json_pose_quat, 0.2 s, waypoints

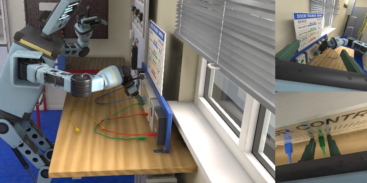R 650 -223 73, 56 0 -83, 2 -100 1, 32. L 402 139 444, 48 -87 -7, -87 -47 -15, 110. Base. Camera 421 -1914 764, 11 93 -35, 99 -11 4
{"right": {"position": [0.650, -0.223, 0.073], "rotation": [0.001, 0.957, 0.010, 0.291], "gripper": 0.032}, "left": {"position": [0.402, 0.139, 0.444], "rotation": [0.302, 0.600, -0.418, 0.611], "gripper": 0.110}, "base": [0.000, 0.000, 0.000]}

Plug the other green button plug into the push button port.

{"right": {"position": [0.642, -0.223, 0.084], "rotation": [0.002, 0.956, 0.010, 0.294], "gripper": 0.034}, "left": {"position": [0.403, 0.139, 0.444]}}
